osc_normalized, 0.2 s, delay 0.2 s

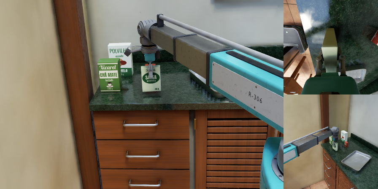R 434 -794 991, 0 0 -100, 11 -99 0, 24. Camera 305 578 1491, 11 -91 -39, -99 -10 -6

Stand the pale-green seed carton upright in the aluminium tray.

[0.000, 0.000, 0.123, 0.000, 0.000, 0.000, 0.38]
